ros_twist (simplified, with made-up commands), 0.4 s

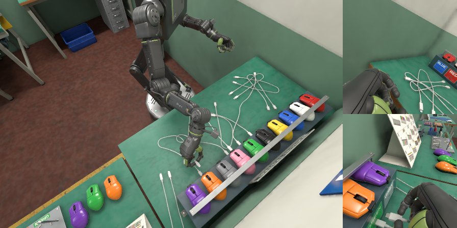R 462 -659 99, 45 -26 -85, -50 -87 0, 3, tips 18 33 107, 19 56 109, 7 45 62, -10 43 56, -22 42 51. L 403 72 95, 50 -72 -47, -82 -57 0, 10, tips 17 -29 106, 17 -65 108, 6 -43 74, -10 -40 66, -21 -39 59. Base. Camera 468 -837 855, -24 42 -87, 91 41 -5

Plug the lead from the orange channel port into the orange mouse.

right_twist: {linear: {x: 0.044, y: -0.034, z: 0.004}, angular: {x: -0.09, y: 0.03, z: -0.13}}
right_gripper: {position: 0.000}
right_thumb: {thumb_x: 0.000, thumb_y: 0.000, thumb_z: 0.000}
right_index: {index_x: 0.000, index_y: 0.000, index_z: 0.000}
right_middle: {middle_x: 0.000, middle_y: 0.000, middle_z: 0.000}
right_ring: {ring_x: 0.000, ring_y: 0.000, ring_z: 0.000}
right_little: {little_x: 0.000, little_y: 0.000, little_z: 0.000}
left_twist: {linear: {x: 0.000, y: 0.000, z: 0.000}, angular: {x: 0.00, y: 0.00, z: 0.00}}
left_gripper: {position: 0.010}
left_thumb: {thumb_x: 0.000, thumb_y: 0.000, thumb_z: 0.000}
left_index: {index_x: 0.000, index_y: 0.000, index_z: 0.000}
left_middle: {middle_x: 0.000, middle_y: 0.000, middle_z: 0.000}
left_ring: {ring_x: 0.000, ring_y: 0.000, ring_z: 0.000}
left_little: {little_x: 0.000, little_y: 0.000, little_z: 0.000}
cmd_vel: {linear: {x: 0.000, y: 0.000}, angular: {z: 0.000}}
